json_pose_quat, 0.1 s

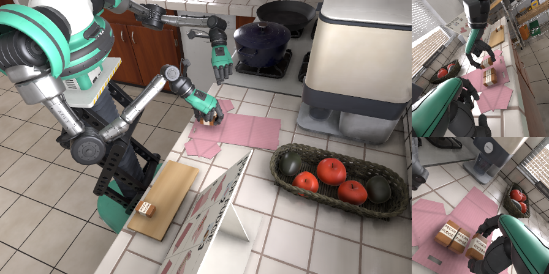R 430 -56 47, 1 0 -100, 99 -11 1, 45, tips 15 13 124, 24 74 125, 6 74 125, -10 42 56, -22 42 51. L 443 135 67, 3 -17 -99, -22 96 -17, 18, tips 17 -24 106, 17 -70 108, 6 -43 74, -10 -40 66, -21 -39 60. Base. Camera 585 -765 723, -16 67 -72, 99 15 -8
{"right": {"position": [0.430, -0.056, 0.047], "rotation": [0.000, 0.746, 0.666, 0.004], "gripper": 0.045, "thumb": [0.015, 0.013, 0.124], "index": [0.024, 0.074, 0.125], "middle": [0.006, 0.074, 0.125], "ring": [-0.010, 0.042, 0.056], "little": [-0.022, 0.042, 0.051]}, "left": {"position": [0.443, 0.135, 0.067], "rotation": [0.005, -0.113, 0.990, -0.086], "gripper": 0.018, "thumb": [0.017, -0.024, 0.106], "index": [0.017, -0.070, 0.108], "middle": [0.006, -0.043, 0.074], "ring": [-0.010, -0.040, 0.066], "little": [-0.021, -0.039, 0.060]}, "base": [0.000, 0.000, 0.000]}

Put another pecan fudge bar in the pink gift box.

{"right": {"position": [0.432, -0.056, 0.040], "rotation": [0.000, 0.743, 0.669, 0.004], "gripper": 0.031, "thumb": [0.015, 0.028, 0.123], "index": [0.023, 0.067, 0.124], "middle": [0.006, 0.067, 0.123], "ring": [-0.011, 0.042, 0.056]}, "left": {"middle": [0.006, -0.043, 0.075], "ring": [-0.009, -0.040, 0.066]}}
